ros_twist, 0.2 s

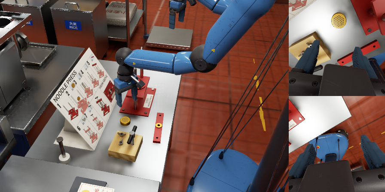R 561 -215 1049, 0 1 -100, 0 -100 -1, 94. L 533 284 880, -1 0 -100, -36 -93 0, 69. Base. Camera -52 1063 1698, 41 -65 -63, -84 -54 1

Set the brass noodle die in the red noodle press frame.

right_twist: {linear: {x: -0.001, y: -0.005, z: -0.002}, angular: {x: 0.00, y: 0.00, z: 0.00}}
right_gripper: {position: 0.094}
left_twist: {linear: {x: 0.075, y: -0.042, z: -0.030}, angular: {x: 0.02, y: -0.02, z: -0.11}}
left_gripper: {position: 0.069}
cmd_vel: {linear: {x: 0.000, y: 0.000}, angular: {z: 0.00}}
